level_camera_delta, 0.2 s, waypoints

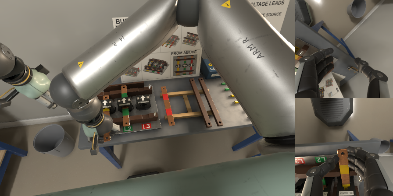R -157 539 195, -1 100 5, -99 0 -16, 20, tips 0 -21 144, 23 16 146, 0 17 146, -23 17 146. L -339 419 304, -9 94 32, -74 -28 62, 54, tips 0 37 145, 23 -35 147, 0 -35 147, -23 -35 147. Base. Head -9 56. Camera 593, 0 83 56, 100 0 0

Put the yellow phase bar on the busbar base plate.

R498500514500500500486t500514495i500493498m500492497r500494498 L500500500500500500501t500500500i500500500m500500500r500500500 E501500
